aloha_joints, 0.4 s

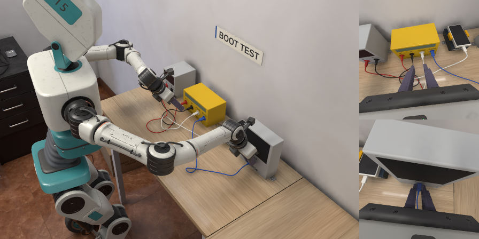R joints 86 61 -94 74 -93 54 7, 635 -432 57, 47 7 -88, 14 -99 0, 15. L joints 83 4 -85 99 -132 101 96, 506 -40 114, 58 7 -81, 13 -99 0, 30. Torso joints 331. Base. Camera -68 -1217 1109, 34 69 -63, 90 -44 0
[1.444, 0.064, -1.487, 1.721, -2.310, 1.764, 1.683, 0.23, 1.506, 1.056, -1.637, 1.297, -1.623, 0.951, 0.124, 0.12, 0.331, 0.000, 0.000, 0.000]

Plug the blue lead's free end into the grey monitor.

[1.444, 0.064, -1.487, 1.722, -2.311, 1.765, 1.684, 0.23, 1.513, 1.065, -1.637, 1.311, -1.624, 0.962, 0.128, 0.23, 0.331, 0.000, 0.000, 0.000]
